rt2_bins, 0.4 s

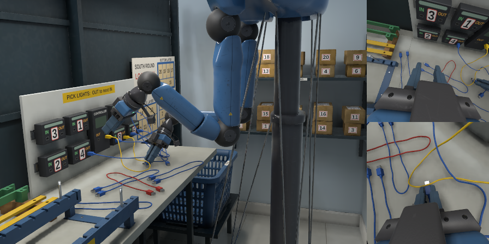R 475 -6 34, 32 55 -77, 86 -50 0, 15. L 459 338 247, 70 -1 -71, -1 -100 0, 34. Base. Camera -189 1410 495, 33 -93 -19, -94 -33 -3

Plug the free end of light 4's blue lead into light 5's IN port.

0 129 117 192 128 128 115 255 128 128 128 128 128 128 163 128 128 128
